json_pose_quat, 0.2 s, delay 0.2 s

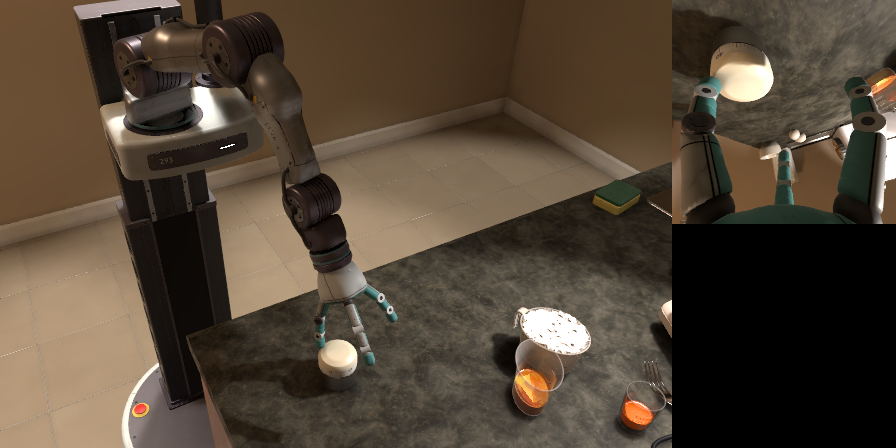R 565 140 1010, 45 12 -89, 63 66 41, 119, tips 0 -70 123, 59 34 123, -59 34 123. Camera 1091 -188 1696, -70 38 -60, 47 88 1
{"arm": {"position": [0.565, 0.140, 1.010], "rotation": [0.188, 0.383, 0.892, 0.149], "gripper": 0.119, "thumb": [0.000, -0.070, 0.123], "index": [0.059, 0.034, 0.123], "middle": [-0.059, 0.034, 0.123]}}

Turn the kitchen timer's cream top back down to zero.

{"arm": {"position": [0.577, 0.117, 1.022], "rotation": [0.147, 0.633, 0.735, 0.195], "thumb": [0.000, -0.069, 0.123]}}
